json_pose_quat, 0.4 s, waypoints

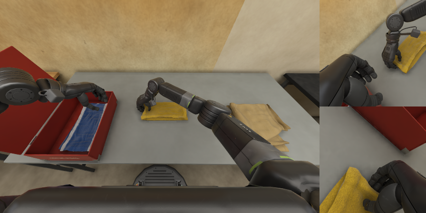R 489 97 17, 0 -13 -99, 0 99 -13, 27, tips 15 24 125, 21 68 125, 4 65 125, -12 65 122, -28 71 110. L 363 258 243, 1 -20 -98, -91 41 -9, 32, tips 15 -23 124, 21 -70 126, 4 -70 125, -13 -70 122, -28 -72 110. Base. Head 0 52. Camera 77 3 601, 60 0 -80, 0 -100 0
{"right": {"position": [0.489, 0.097, 0.017], "rotation": [0.001, -0.001, 0.998, -0.067], "gripper": 0.027, "thumb": [0.015, 0.024, 0.125], "index": [0.021, 0.068, 0.125], "middle": [0.004, 0.065, 0.125], "ring": [-0.012, 0.065, 0.122], "little": [-0.028, 0.071, 0.110]}, "left": {"position": [0.363, 0.258, 0.243], "rotation": [0.050, 0.538, -0.837, 0.085], "gripper": 0.032, "thumb": [0.015, -0.023, 0.124], "index": [0.021, -0.070, 0.126], "middle": [0.004, -0.070, 0.125], "ring": [-0.013, -0.070, 0.122], "little": [-0.028, -0.072, 0.110]}, "base": [0.000, 0.000, 0.000], "head": [0.001, 0.900]}

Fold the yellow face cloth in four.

{"right": {"position": [0.489, 0.090, 0.012], "rotation": [0.001, -0.001, 0.997, -0.083], "gripper": 0.012, "thumb": [0.015, 0.033, 0.124], "index": [0.021, 0.061, 0.125], "middle": [0.004, 0.057, 0.125], "ring": [-0.012, 0.056, 0.122], "little": [-0.028, 0.062, 0.110]}, "left": {"little": [-0.028, -0.072, 0.109]}, "head": [0.001, 0.898]}
